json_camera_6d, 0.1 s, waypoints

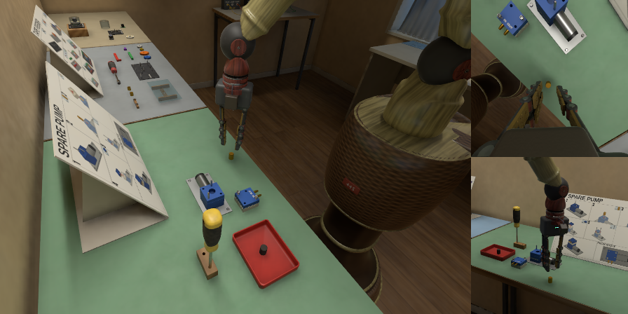R -13 -53 752, -7 76 65, -98 -17 9, 32. Camera 533, 6 -75 -66
{"arm": {"position": [-0.013, -0.053, 0.752], "rotation": [-0.180, 0.627, -0.758, -0.981, -0.168, 0.094], "gripper": 0.032}}

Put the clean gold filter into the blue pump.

{"arm": {"position": [-0.012, -0.052, 0.754], "rotation": [-0.179, 0.636, -0.751, -0.982, -0.165, 0.094], "gripper": 0.032}}
